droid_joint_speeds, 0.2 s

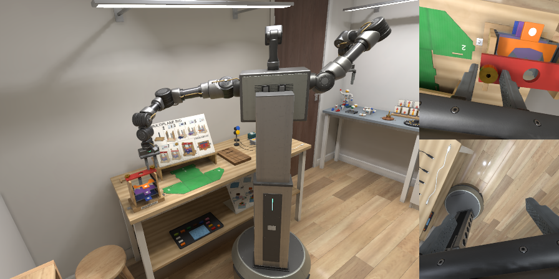R joints -19 133 23 109 -72 37 131, 426 -468 533, 0 0 -100, 0 -100 0, 110. L joints 130 97 66 79 74 -1 135, -212 683 213, 0 -1 -100, -63 78 0, 35. Torso joints 915. Base. Camera -1318 68 840, 90 21 -37, 20 -98 -8

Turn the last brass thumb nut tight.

[0.00, 0.00, 0.00, 0.00, 0.00, 0.00, 0.00, 0.00, 0.07, -0.02, -0.06, 0.03, -0.04, 0.00, -1.77, 0.80, 0.000, 0.000, 0.000, 0.00]
